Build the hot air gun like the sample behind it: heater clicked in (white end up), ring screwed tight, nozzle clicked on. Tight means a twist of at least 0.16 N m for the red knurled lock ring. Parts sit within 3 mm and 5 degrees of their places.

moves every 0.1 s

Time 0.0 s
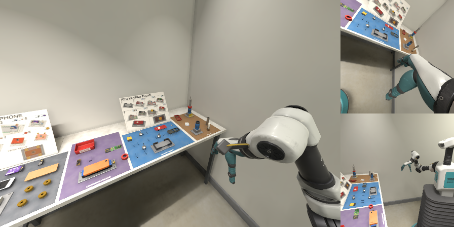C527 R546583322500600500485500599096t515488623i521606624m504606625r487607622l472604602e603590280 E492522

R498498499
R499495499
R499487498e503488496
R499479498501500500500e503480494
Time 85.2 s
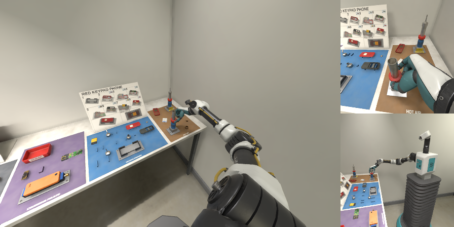C536 R508629411440576477465500594022t515521624i515572625m507543572r490540564l479539558e572589322 E457535

R501498497500514499500t502523494m500500497r500500497l501501498
R501498496501518500500m500500497r500500497l500500498
R501498496501520500500i503478494m500500497r500500497l500500498
R500498496500521500500
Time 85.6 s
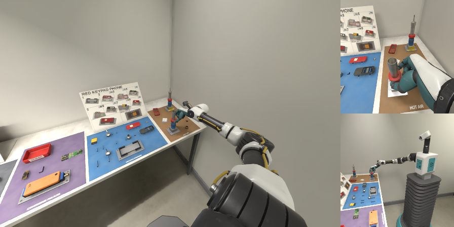C536 R509629411437577493488500599022t515521624i515572625m507543568r490540561l479540555e580585318 E457535

R499498496500521501500i503477494m500500497r500501497l500501498
R499498496500522501500
R498498495500524500500m500500497l500501498
R498499496501526500500m500501498r499501498l500501498
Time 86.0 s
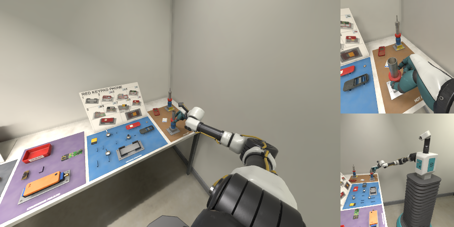C536 R509629411437577510516500599021t515521624i515572625m507543565r490541558l479541553e581590314 E457535

R498499496501530500500t502520495i503479494
R498499496500536501500t502522494i503476493m500501499
R497499496500541501500r500502499
R496498496501542500500t502523494i503477493
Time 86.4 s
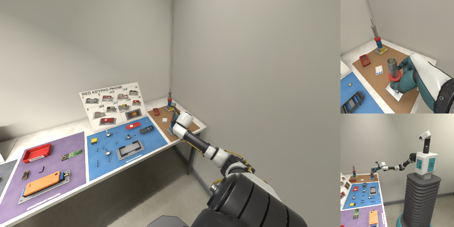C536 R509629411451576543566500575023t515520624i514571625m507545563r490542556l478542551e563612308 E457535

R495498496500543499500
R495499497500543499500
R494499497500543500500
R494499498500542500500
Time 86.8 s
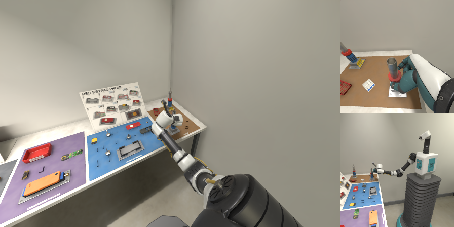C536 R508629410481576562596500529023t515520624i515571625m507545563r490543556l478542551e528621309 E457535

R494498499500539499500
R495498500500535499500
R496498501500532500500
R497498500500526500500
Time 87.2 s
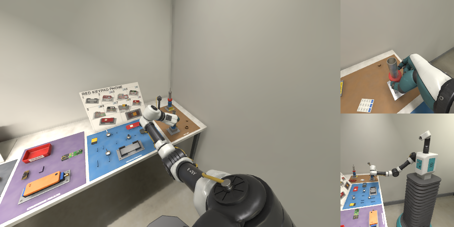C536 R508629410521576561595500468022t514521624i515572625m507545563r490543556l478542551e506609318 E457535

R498498500500519500500
R499498500500510500500
hold
hold
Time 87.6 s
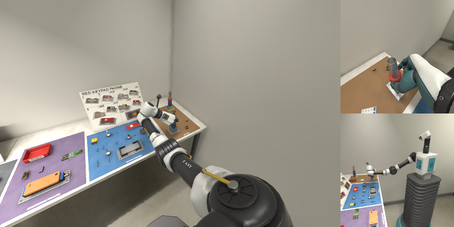C536 R507629410532576557588499452022t514521624i515572625m507545563r490543556l478542551e500601322 E457535

Rt502517496i502482496
Rt501506499i501494499
Rt500499500i500501500
Rt500497500i500503500
Rt500495500i500504500
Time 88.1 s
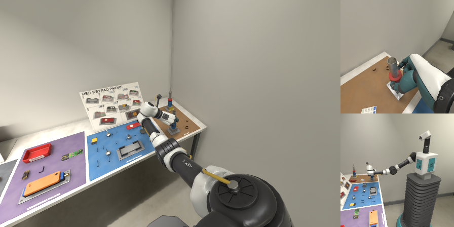C536 R507629410531576557588500452026t514519624i514575625m507545563r490543556l478542551e500600322 E457535

Rt500493500i500505500m500499505r500498504l500499501
Rt501495500m500498507r500499504l501498505
Rt501498500i501502500m500499509r500498507l500499504
R501498498500499500500l500499503
